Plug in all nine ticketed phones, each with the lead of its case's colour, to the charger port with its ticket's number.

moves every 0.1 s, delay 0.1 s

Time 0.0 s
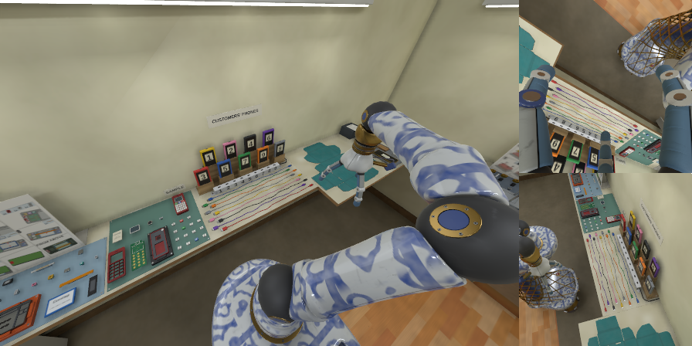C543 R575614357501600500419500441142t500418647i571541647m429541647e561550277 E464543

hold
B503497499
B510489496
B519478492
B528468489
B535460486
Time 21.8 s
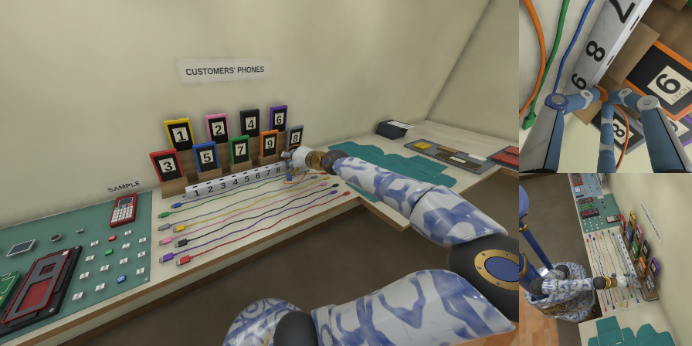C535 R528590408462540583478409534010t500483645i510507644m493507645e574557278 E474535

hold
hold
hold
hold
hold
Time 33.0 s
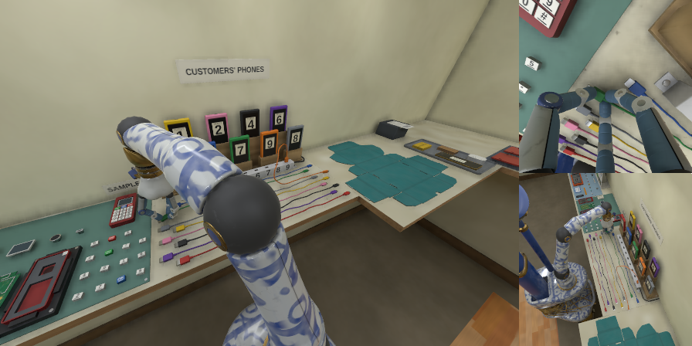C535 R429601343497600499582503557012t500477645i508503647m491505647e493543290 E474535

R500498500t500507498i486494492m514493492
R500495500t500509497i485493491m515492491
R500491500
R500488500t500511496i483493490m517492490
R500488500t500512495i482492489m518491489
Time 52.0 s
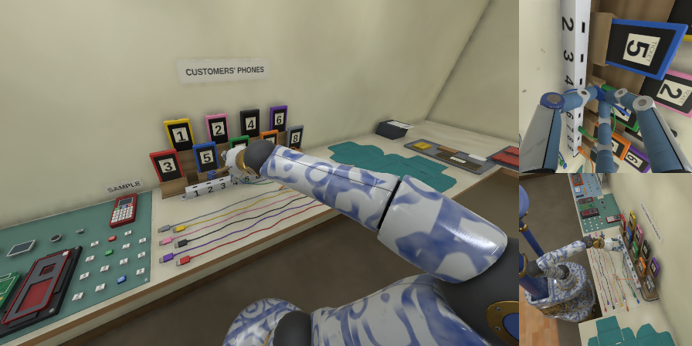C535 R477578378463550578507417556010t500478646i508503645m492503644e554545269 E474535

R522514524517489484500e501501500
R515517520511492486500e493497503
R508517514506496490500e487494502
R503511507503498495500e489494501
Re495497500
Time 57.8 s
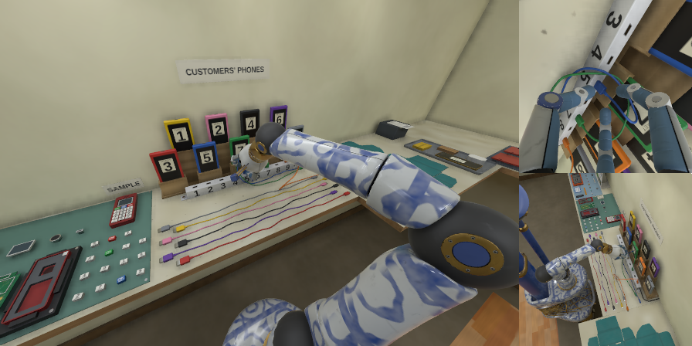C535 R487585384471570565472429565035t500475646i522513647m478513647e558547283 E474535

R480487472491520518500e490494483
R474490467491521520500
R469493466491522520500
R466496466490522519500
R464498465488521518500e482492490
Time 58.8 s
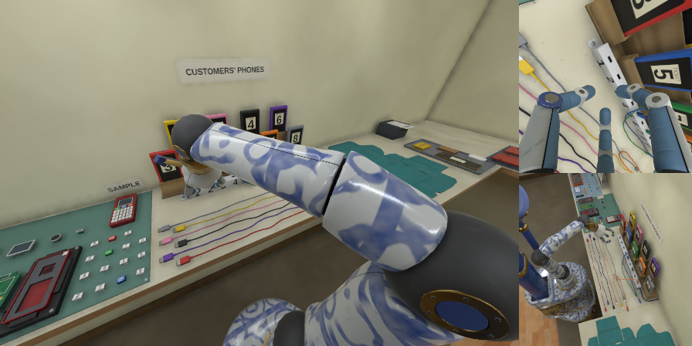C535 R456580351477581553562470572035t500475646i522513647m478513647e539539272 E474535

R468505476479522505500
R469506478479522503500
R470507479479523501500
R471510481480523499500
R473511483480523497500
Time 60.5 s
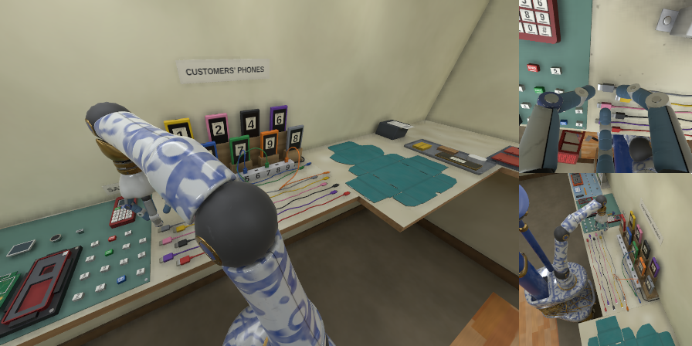C535 R429592333503600496600497506035t500475646i522513647m478513647e491542286 E474535

R501524503501509501500
R500514501
R499506502
R499503503
R498500505
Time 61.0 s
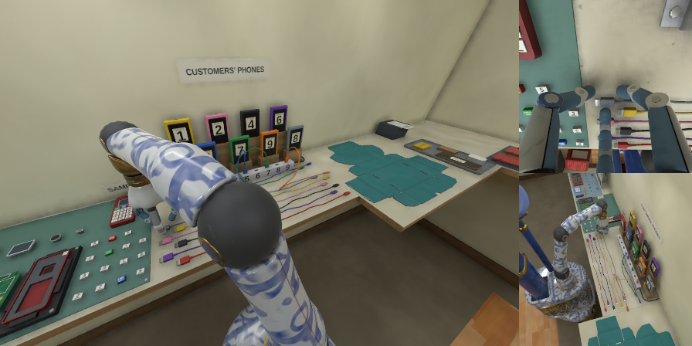C535 R429601334502600497600498495035t500475646i522513647m478513647e492542286 E474535

R497500506
R496500508m501500499
R496500508
R496500508
R497499506
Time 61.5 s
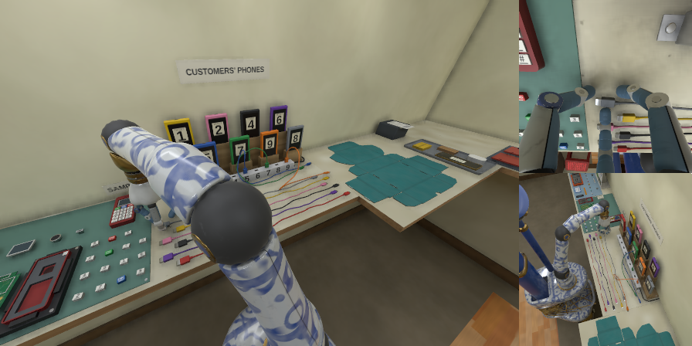C535 R428601338502600497600498495035t500475646i522513647m478512646e490543288 E474535

R498494503
R501489500501498500500
R505488498501489501500
R509491497501480503500
R511493497501475503500
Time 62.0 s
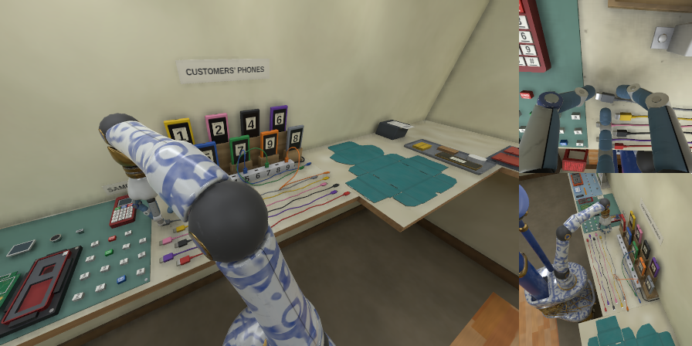C535 R428597339501600498600499502034t500475646i522513647m479512646e489544288 E474535

R511494496502475503500
R507496497501484502500
R503498499500494501500
hold
hold
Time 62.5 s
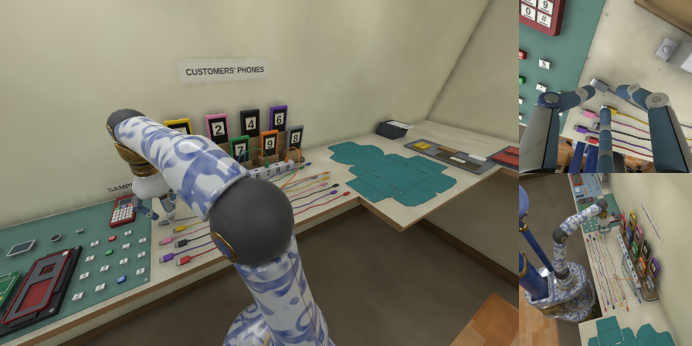C535 R432595337497600500594503533034t500475646i522513647m479512646e496541286 E474535

R500509501500504500500
R500517501500506500500
R500516500500505500500
R501510500
R500505500
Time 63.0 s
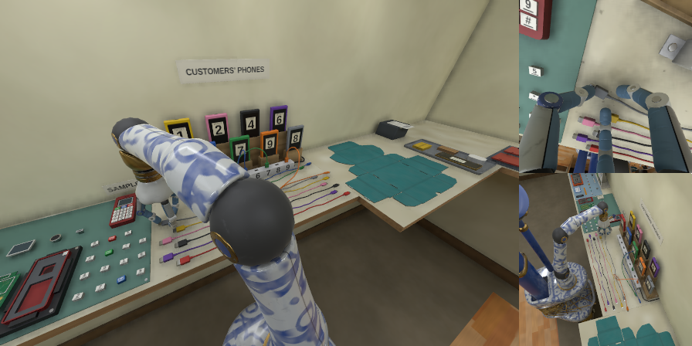C535 R432600338497600500596502528034t500475646i522513647m479512646e496541286 E474535

hold
Rm499500501
hold
Rt500499501
hold
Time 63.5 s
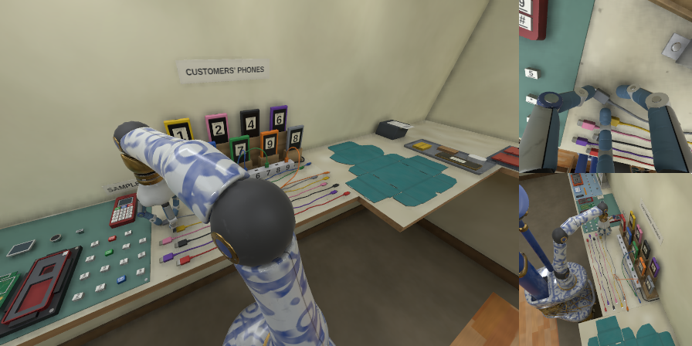C535 R432601338497600500596503528035t500475646i522513647m478513647e496541286 E474535

hold
R501498501
R501495501
R501495500
R501497500
R501500500
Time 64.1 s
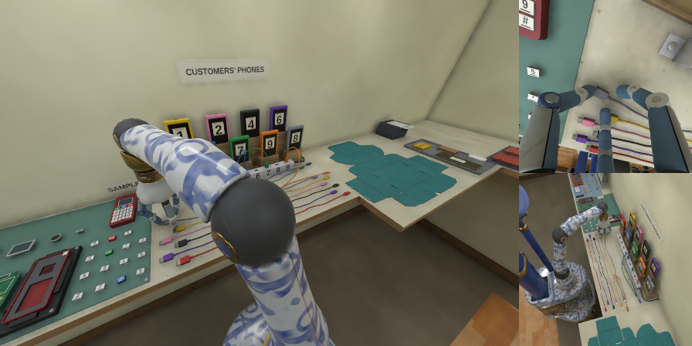C535 R432600338497600500596503528036t500474647i522513647m478513647e496541286 E474535

R501503501
R500504500
R500504500
hold
Rt500501499
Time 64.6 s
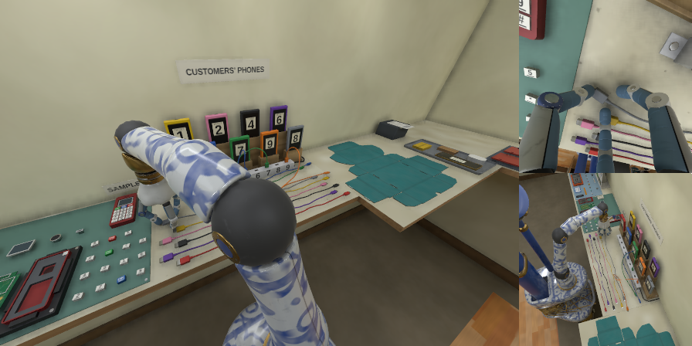C535 R432601338497600500596503528036t500474647i522513647m478513647e496541286 E474535

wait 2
Rt500501500
hold
R500501500500500498500
R500501500501500497500t500502500
hold
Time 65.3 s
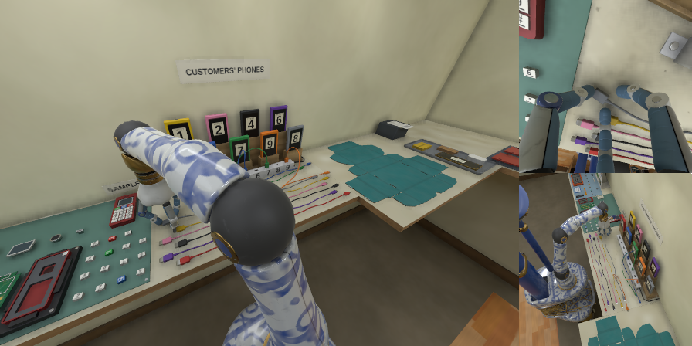C535 R432601338498600500596501528036t500474647i522513647m478513647e496541286 E474535

hold
hold
Rt500501500i495497500m505497500
Rt500501500
Rt500500499i495497500m505497500
Rt500501500i495497500m506497500
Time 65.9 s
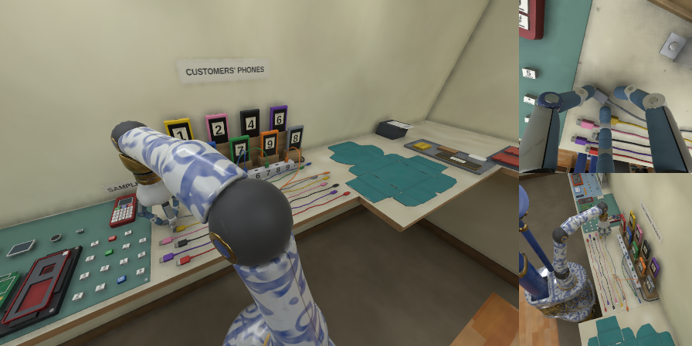C535 R432601338499600501596501528030t500474647i518511647m481510647e496541286 E474535

Rt500501500i495497500m505497500
Rt500499500i495497499m506497499
Ri495496499m506497499
Ri495497499m501499499
Ri498499500
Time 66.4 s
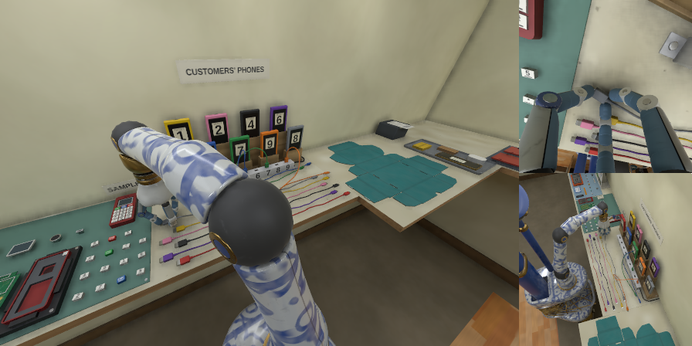C535 R432601338499600501596500528021t500473646i512507647m487507647e496541286 E474535

Rt500506498i494497496m507496496
Rt500511496i488493492m515492492
Rt500516494i483489488m520489488
Rm518489489
hold
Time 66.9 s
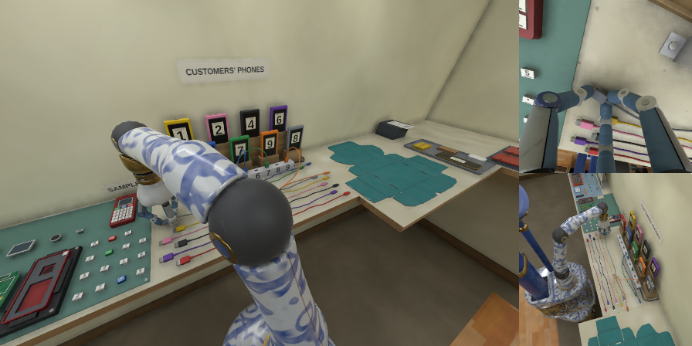C535 R432601338499600501596500528016t500474646i509506645m491506645e496541286 E474535

hold
R499502500i485491490m516491490
R499501500
R499500500
R500497500
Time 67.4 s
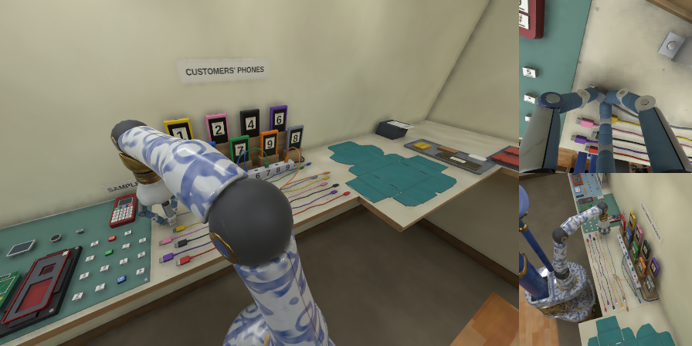C535 R432601338499600501596500528011t500479644i509504644m492505645e496541286 E474535

R500493500
R500489500
R500487500
R500489500
hold
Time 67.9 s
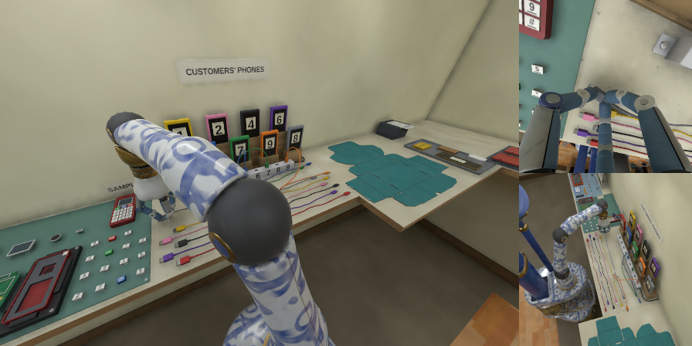C535 R432596338500600501596500528010t500478645i509503644m492504645e495541286 E474535

hold
hold
hold
R510489502505499502500
R522478505510496505500
R534474511515489506500
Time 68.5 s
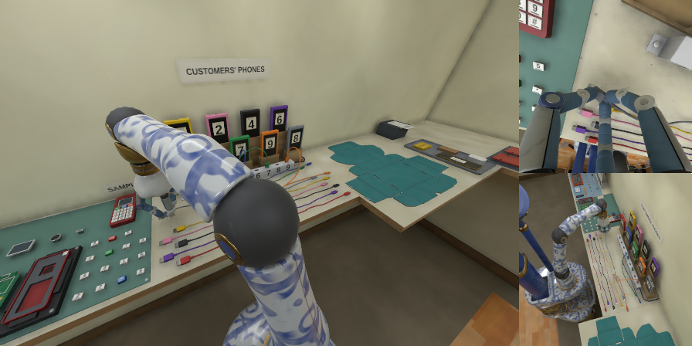C535 R435593339498600506596501529010t500478645i509503644m492504645e497541285 E474535

R539478518518482505500
R543482523520478504500
R544485526521477502500
R544488528521478500500e550502485
R544489530522479499500
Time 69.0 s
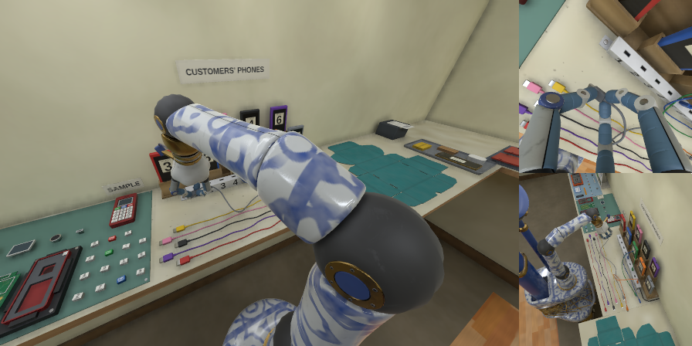C535 R455582350483592534580493559010t500478645i509503644m492504645e523537275 E474535

R544492531522479497500
R545493532522480495500
R544495533522480494500
R544496534523481493500e539514493
R543498534523482492500e538516497
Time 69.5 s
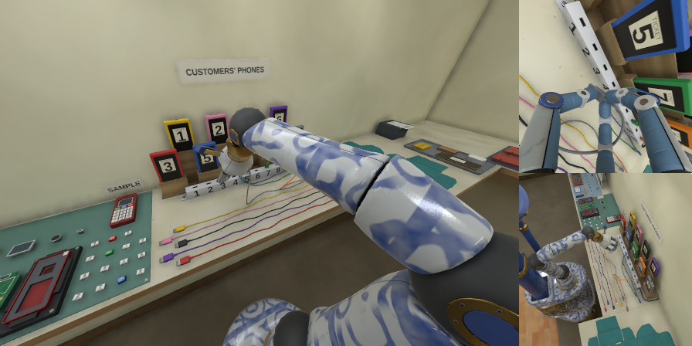C535 R478579367471575559552461576010t500478645i509503644m492504645e545541268 E474535

R543499534523483491500e535517499
R543500535524484489500e533517501
R542501536524485488500e533518505
R540504536523486486500e531519509
R541506536523487485500e531522513
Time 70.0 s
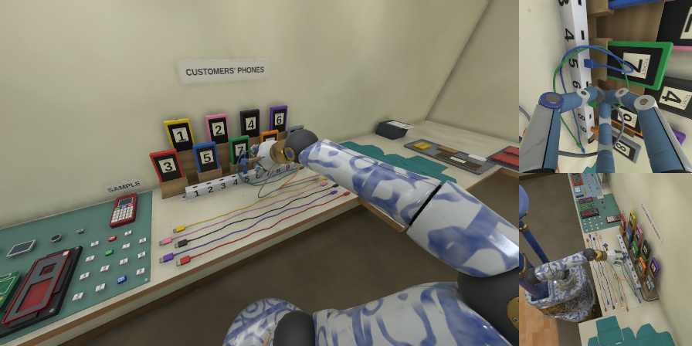C535 R500578386462554576519425563010t500478645i509503644m492504645e564550269 E474535

R539509536520487482500e530524519
R534512534516488480500e526523525
R524516528511491483500e517517522
R513516519506496489500e507509515
R505510509502499495500e501502507
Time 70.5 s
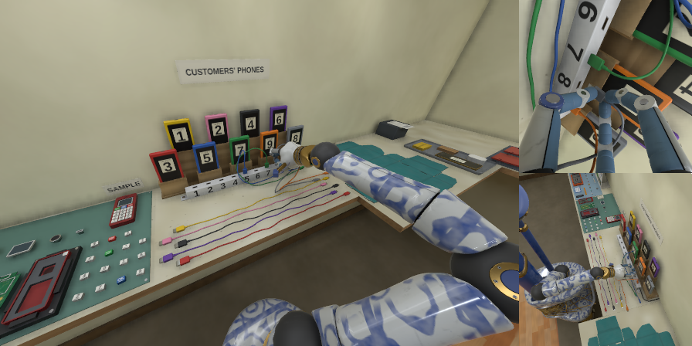C535 R516584402459543581483410539010t500478645i509503644m492504645e579562279 E474535

hold
hold
hold
R500502500501500499500
R501504500
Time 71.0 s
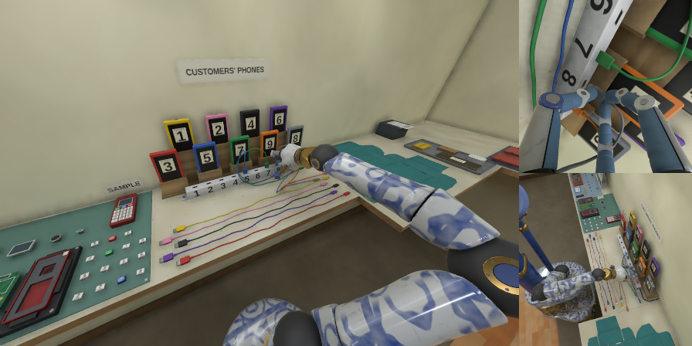C535 R517586404460543581480410538010t500478645i509503644m492504645e579563281 E474535

R501504500
R500503501
R500504501
R500505500
R500506500
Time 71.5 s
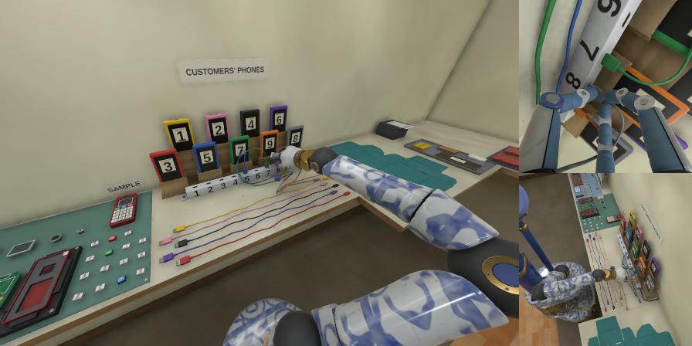C535 R517588404460543581479410538010t500478645i508503644m492504645e579563281 E474535

R500507500
hold
hold
hold
R500508501
R500511501
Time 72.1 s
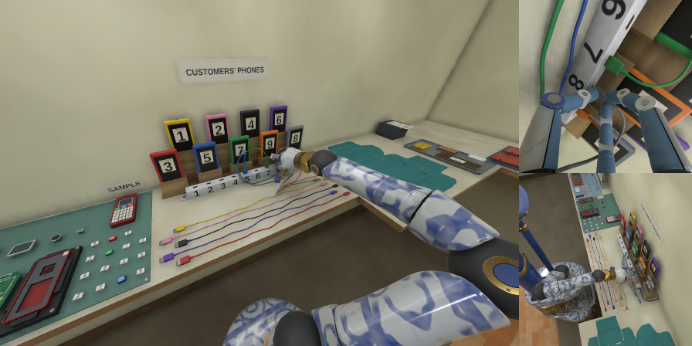C535 R517589404460542581480409537010t500480644i509505644m492506645e579562281 E474535

R500510501493500496500t500509496i484490490m516489489
R500508501485501493500
R500506502481501491500
R500504501481500491500i483486489
R499503501481500491500m517487489
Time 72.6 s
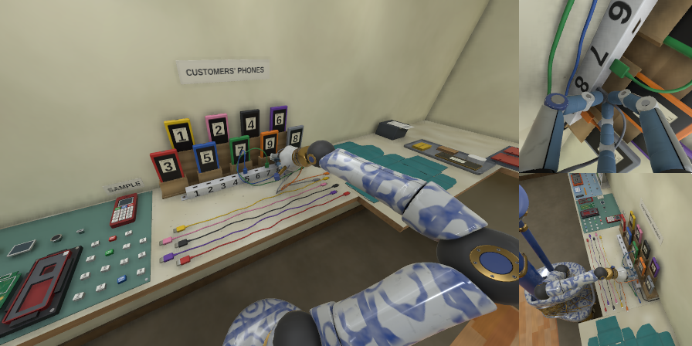C535 R517591404465556575474417550006t500489641i508508645m492508645e577562286 E474535

R499504501482500491500t500501500
R499505501488500494500
hold
Ri484489490
R500500501500500500500
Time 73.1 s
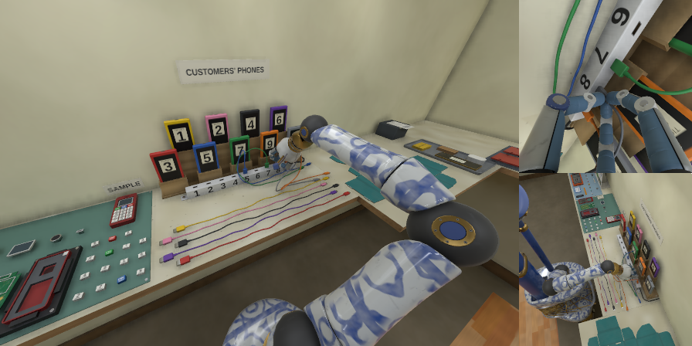C535 R517590404471574561466433566003t500490640i507506645m492506645e571558295 E474535

Rt500501500
Ri483490489m518490488
Rt500502500m518491489
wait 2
R500502499t500500501i487494491m514493491
R500501499t500493503i499501497m501501497
R500500499t500486505i511508501m489508501
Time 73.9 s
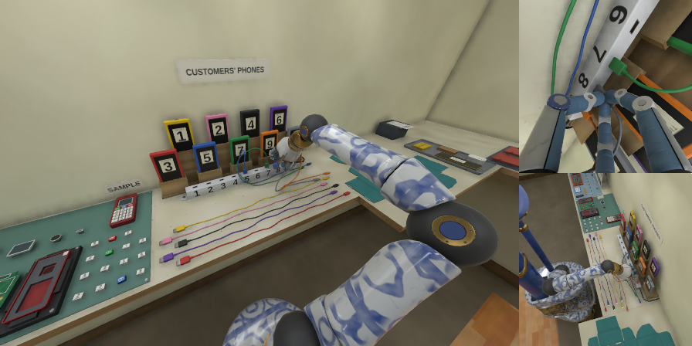C535 R517590404471574561466433566002t500490641i508503645m492503645e571558294 E474535

Rt500485505i514510502m486510502
R501499499i515510503m485510502
R501498498t500496501i508505501m488508501
R502494496m491505500
R503491493
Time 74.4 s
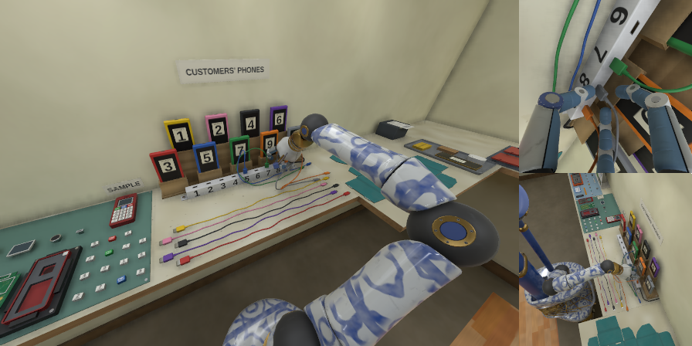C535 R517589403471574561466433566036t500475647i522513647m478513647e571558294 E474535

R499486486497500499500m497502500
R491482477493500497500m497502500
R478481466490500495500t500505498i495497498m505497498
R465484456488500495500t500509497i490494496m512493496e477482493
R455489451487501496500t500513495i484491493m518490493
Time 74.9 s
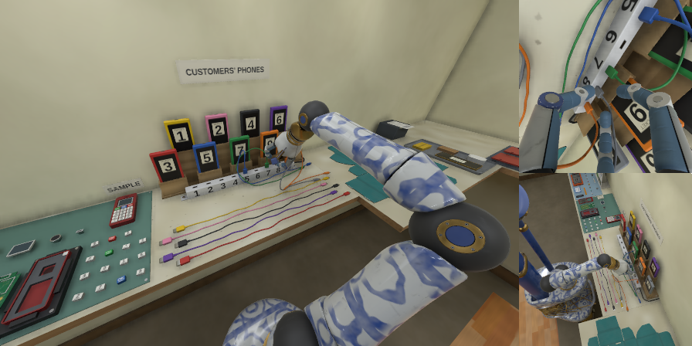C535 R514582394474580554464440571039t500475647i522513646m473516646e566554290 E474535

R452494451486504497500t500496501i503502501m500500501
R451498452485510500500i508504504m496503504e467481491
R450500453484518503500m493504504e465483491
R452502457484523505500e464484491
R454503459485526505500e464486491
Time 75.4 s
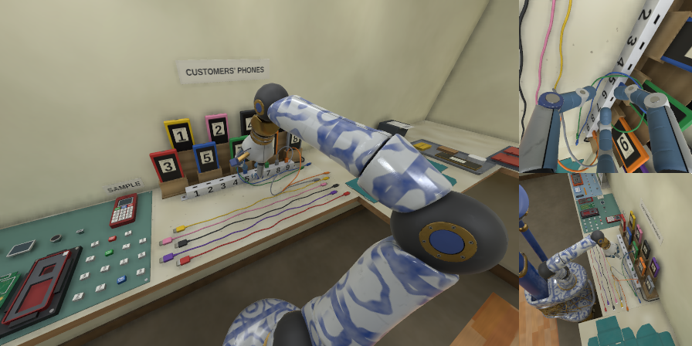C535 R490579369482591537475460588032t500476646i520512646m479512646e551544285 E474535

R458504462486527505500e466489492
R459504465486527505500e467491494
R462505468487527504500
R463506470488527503500
R466507473489528502500
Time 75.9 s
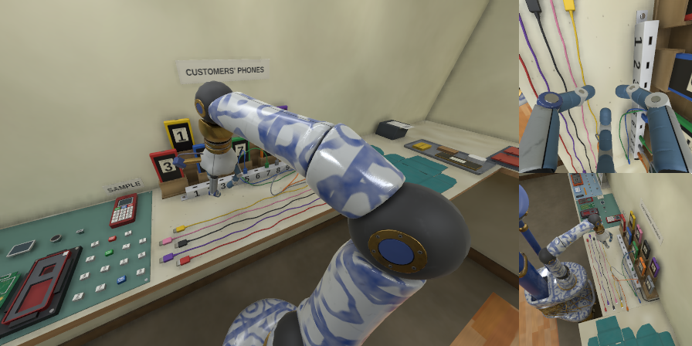C535 R469581349488597521523482596034t500475646i522512647m478513646e533539281 E474535

R467508475489528502500
R470509477490528501500
R472510479491528500500
R475512483491528499500
R478513487491528499500
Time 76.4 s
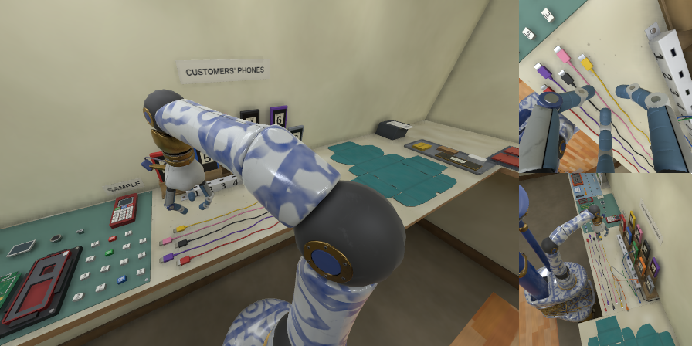C535 R452586336494599508567498574034t500475646i522512647m478513646e517537280 E474535

R484513493492524498500
R490511498495518498500
R496507500497510499500
R499502500
hold
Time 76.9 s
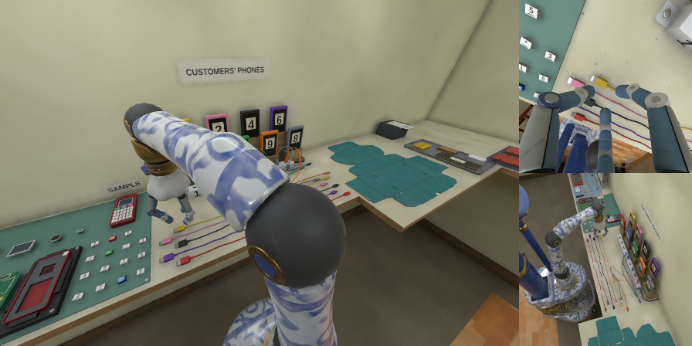C535 R445592333498600499590502544034t500475646i522512647m478513646e506538280 E474535

hold
R500508500500499501500
R500516501501497501500
R500519501501496500500
R500518501501496500500
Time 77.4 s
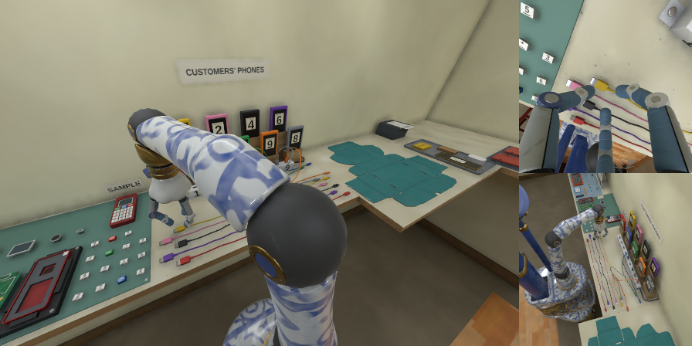C535 R445595333497600498589503546034t500475646i522512647m478513646e507538280 E474535

R499514501
R500510500
hold
R501502500
hold
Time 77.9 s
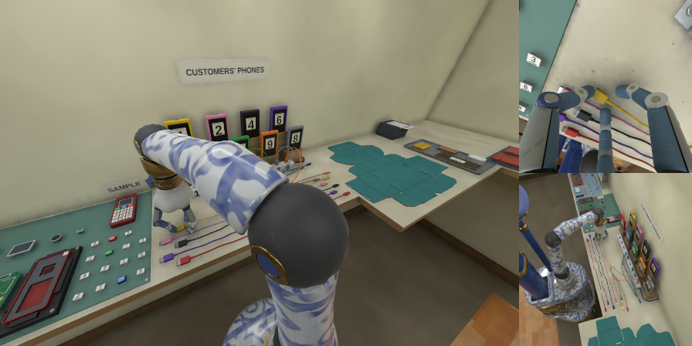C535 R444602333497600499587503549034t500474646i522512647m478513646e507538280 E474535

hold
Rt500500501
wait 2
R500498500
R500495500
R501495500
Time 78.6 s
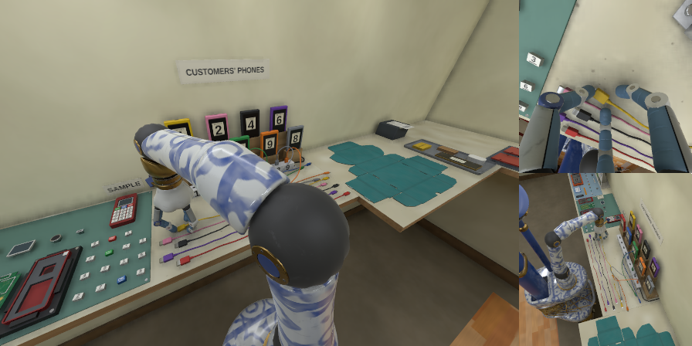C535 R445601333497600499587503549034t500475647i522512647m478513646e507538280 E474535

R502498501
R501501501
R500503501
R500504500
R500504500t500500499
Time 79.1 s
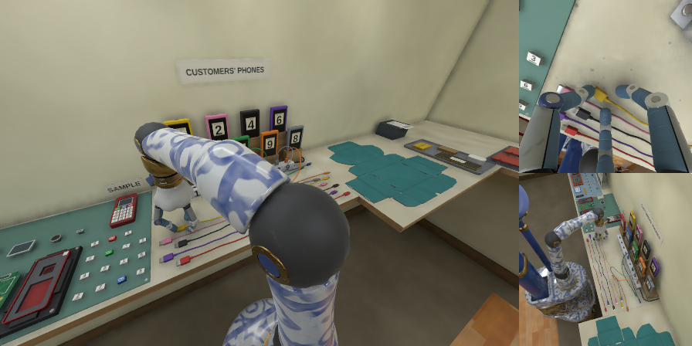C535 R445601333497600499587503549034t500474647i522512647m478513646e507538280 E474535

hold
R501503500
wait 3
Rt500500501
hold
Rt500499501i498499500
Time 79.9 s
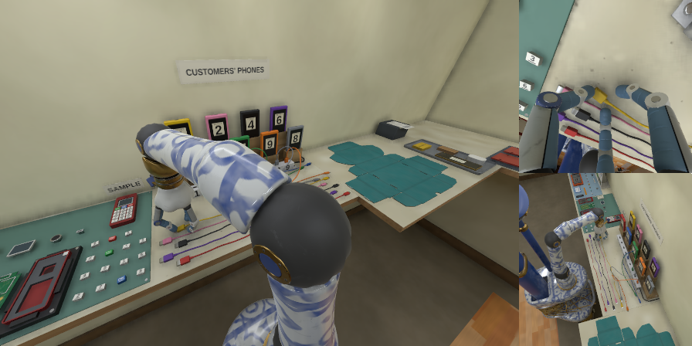C535 R445601333497600499587503549034t500474646i522512647m478513646e508538280 E474535

Ri495497500m503498501
Rt500498500
Ri495497499m504498500
Ri495497499m505497499
Ri495497500m505497500
Rt500499500i496498500m505497500
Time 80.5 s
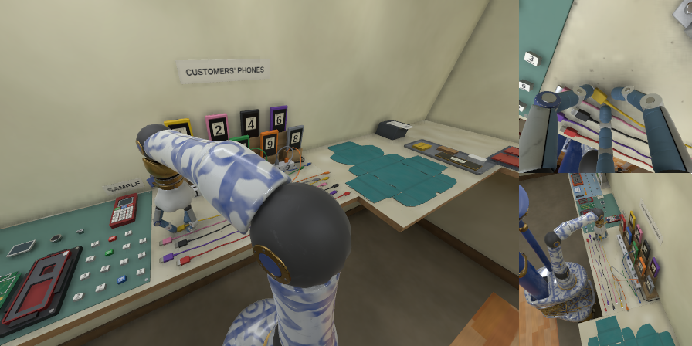C535 R445602333497600499587503549027t500472646i515508646m483510647e508538280 E474535

Ri496498500m504498500
Ri495498500m505497500
Ri496498500m505497500
Ri496497500m505497500
Rt500501500i497498498m503498498
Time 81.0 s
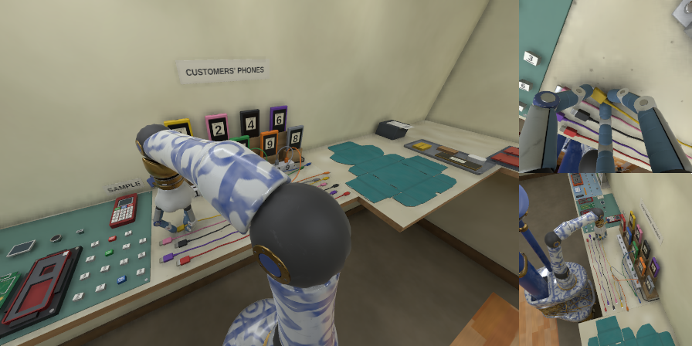C535 R445602333497600499587503549020t500471646i510506647m488507647e508538280 E474535

Rt500508498i489494494m510494494
Rt500514495i483491488m517490488
Rt500517494i481489487m519489487
hold
R500501500
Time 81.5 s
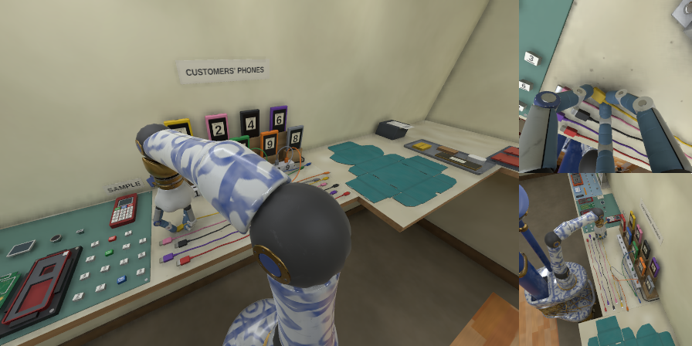C535 R445601333497600499587503549015t500472646i507504645m491505645e508538280 E474535

R500501500
R499501500t500510496m517491489
R499500500
R500498500
R500495500
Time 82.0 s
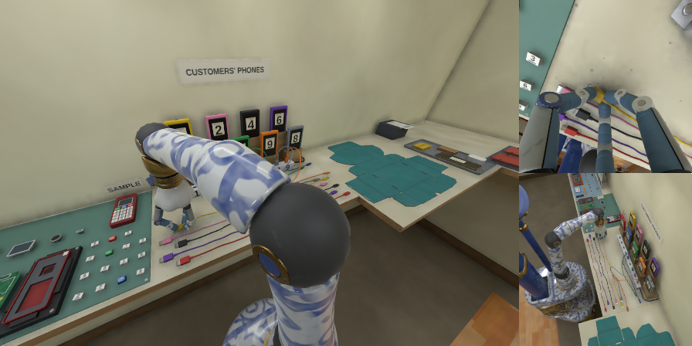C535 R445601333497600499587503549010t500477645i507503645m491503645e508538280 E474535

R500492500
R500489500
R500487500
R500490500
R500496500
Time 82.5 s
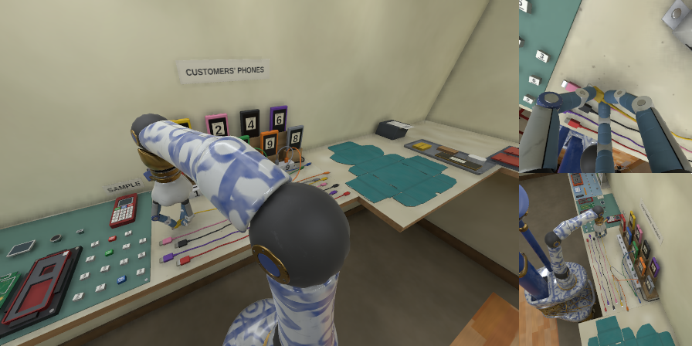C535 R445596333497600499587503549010t500477645i507502645m492503645e507538280 E474535

hold
hold
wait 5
R505489500505499503500
R509478500511497505500
R510473503517490507500
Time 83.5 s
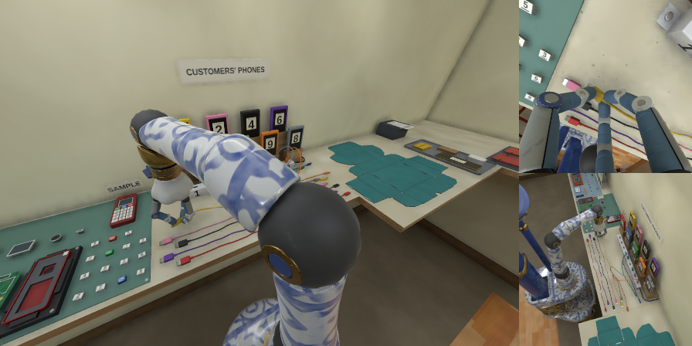C535 R446593333495600504587503550010t500477645i507502645m492503645e510538280 E474535

R506477507520483506500e544501503
R505481511522479504500
R503485513522479502500
R501487515523479501500
R500490516523480500500
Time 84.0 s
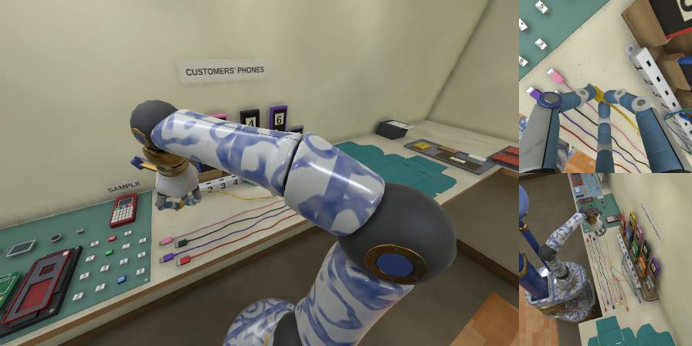C535 R448582339481592535567486573010t500477645i507502645m492503645e530538280 E474535

R500492517524480498500
R499494518524480496500
R498495519524482494500
R497497519524483493500e514504501
R497499519525483492500e512504501
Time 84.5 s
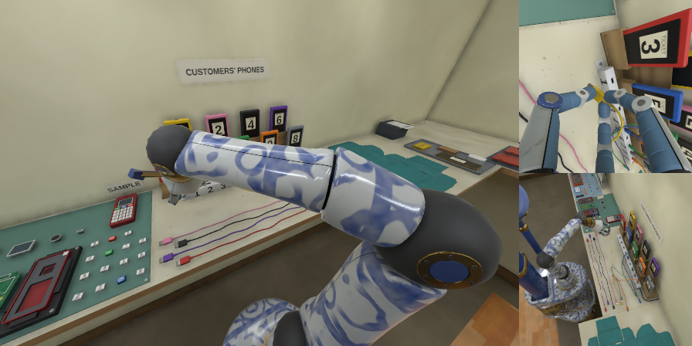C535 R447578349469572562537450578010t500477645i507502645m492503645e541540280 E474535

R497501521525484491500e509503499
R496503521525486489500
R496505522524486487500
R495509522521486484500
R495514523517487482500
